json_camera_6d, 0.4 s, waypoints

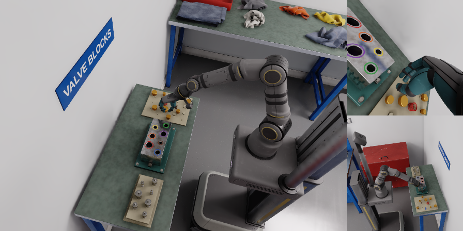R -31 -26 1163, -9 62 78, -99 -16 2, 12, tips 13 28 103, 19 53 105, 6 53 105. Base. Camera 1018, 9 -61 -78
{"arm": {"position": [-0.031, -0.026, 1.163], "rotation": [-0.136, 0.770, -0.623, -0.987, -0.160, 0.017], "gripper": 0.012, "thumb": [0.013, 0.028, 0.103], "index": [0.019, 0.053, 0.105], "middle": [0.006, 0.053, 0.105]}, "base": [0.000, 0.000, 0.000]}

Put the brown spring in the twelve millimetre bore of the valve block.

{"arm": {"position": [0.015, -0.078, 1.258], "rotation": [-0.127, 0.772, -0.623, -0.988, -0.153, 0.011], "gripper": 0.015, "thumb": [0.013, 0.026, 0.105], "index": [0.020, 0.054, 0.106], "middle": [0.005, 0.053, 0.105]}, "base": [0.000, 0.000, 0.001]}
